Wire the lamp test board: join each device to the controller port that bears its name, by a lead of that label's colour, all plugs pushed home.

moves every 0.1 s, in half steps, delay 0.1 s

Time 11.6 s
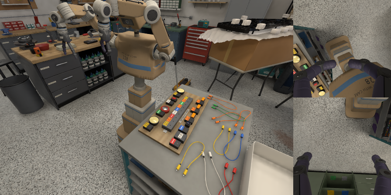C537 R364582489499600498580500440126t500426646i500574647e394520537 L439567452485598516448479582022t500520630i500481631e509514463

L472482559520532522500
L470486561525530524500
L472494559532524521500
L473502551538516516500
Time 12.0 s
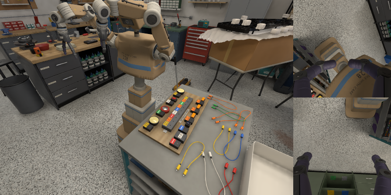C537 R364582489499600498580500440126t500426646i500574647e394520537 L432564465476591535472459587022t500520630i500481631e510516456

L476506545539510512500
L480506538543506512500
L481500532547502511500e480574426
L482492522547500511500
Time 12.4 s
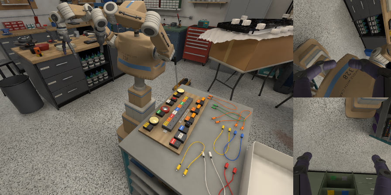C537 R364582489499600498580500440126t500426646i500574647e394520537 L426565475472574561482434573022t500520630i500481631e508525442

L483486512549496511500
L486480501549492511500
L488474485552488513500e500600440
L489472467554486513500e503606447
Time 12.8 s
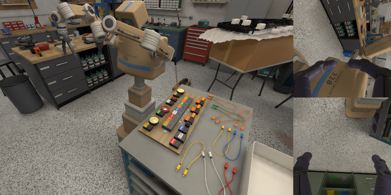C537 R364581489499600498580500440126t500426646i500574647e394520538 L421560476463543582487410541022t500520630i500481631e507547425

L490472445555480510500e511612453
L494476422555476510500e520616458
L500484403555472508500e527618467
L506496383555468506500e538618476
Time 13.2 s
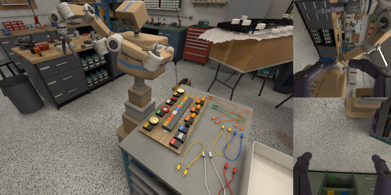C537 R364581489499600498580500440126t500426646i500574647e394520538 L419555461448507585490401502022t500520630i500481631e511570416

L512510366557462504500e547624483
L522520361557462504500e548622495
L531496394562476516500e533620511
L538438476560506538500e493598529
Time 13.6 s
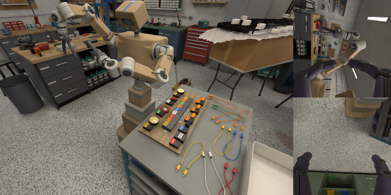C537 R364581489499600498580500440126t500426646i500574647e394520538 L422557436430478568496406465022t500520630i500481631e519589414

L550390553554534559500e456576541
L574376591546550572500e435558549
L604392590536554577500e429550554
L635412577532554581500e426546562
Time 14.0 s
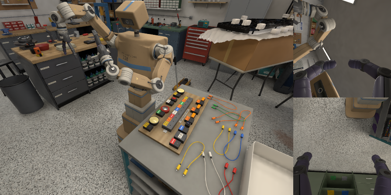C537 R364581489499600498580500440126t500426646i500574647e394520537 L438532446473427563519432430022t500520630i500481631e511609424

L651446557526550582500e431542567
L663478546525546584500e431538575
L664510535521540584500e434534579
L660536530518532581500e438530583
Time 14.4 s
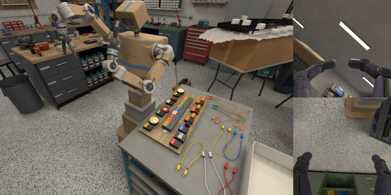C537 R364581489499600498580500440126t500426646i500574647e394520537 L471526454534419548526459413022t500520630i500481631e500617437

L663552520516532575500e448528582
L679552496508544559500e465526568
L705546463503548552500e488522539
L732550446525510572500e496500504
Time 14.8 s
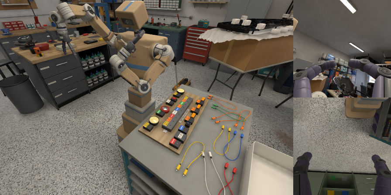C537 R364582489499600498580500440126t500426646i500574647e394520537 L502536453570436530517475405022t500520630i500481631e496623446

L721558459566462592500e494476481
L673556480596440595500e491462467
L636544478611442583500e498462460
L630524436617456562500e525474451
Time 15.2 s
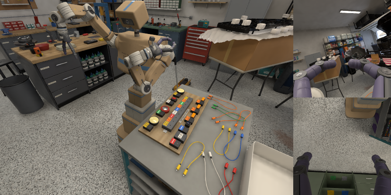C537 R364582489499600498580500440126t500426646i500574647e394520537 L543548444590471531541536416022t500520630i500481631e497621443

L636504379612478535500e555492448
L645500342600498514500e576504452
L658514333591510509500
L669536346586516515500
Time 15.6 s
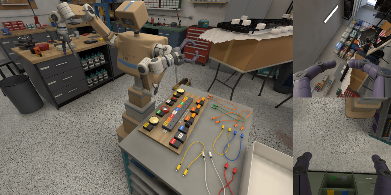C537 R364581489499600498580500440126t500426646i500574647e394520537 L572550419591467524538589474022t500520630i500481631e508619432

L676558371581516524500
L689576404576512534500
L696574454567498545500
L674554510553480551500e551428447
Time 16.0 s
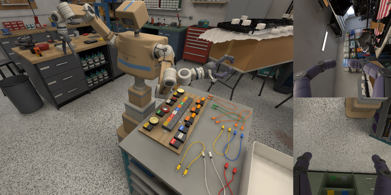C537 R364581488499600498580500440126t500426646i500574647e394520537 L610564394597478503521595524022t500520630i500481631e528620425

L628532549539470550500e520402444
L583522560529470547500e507398453
L564526558527474547500e510398463
L555538551525480550500e515398470
